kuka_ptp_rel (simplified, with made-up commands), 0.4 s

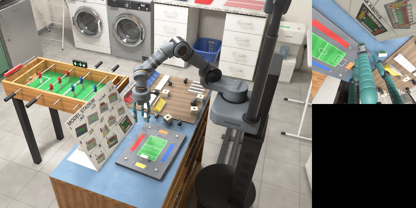R joints 4 -48 39 88 -16 62 -55, 514 280 86, 0 0 -100, 99 -14 0, 61. Torso joints 755. Base. Camera -76 1466 1173, 31 -74 -60, -92 -40 1

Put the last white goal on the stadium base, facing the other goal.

PTP_REL {A1 5.87, A2 3.11, A3 1.03, A4 2.62, A5 1.10, A6 -3.97, A7 2.61}
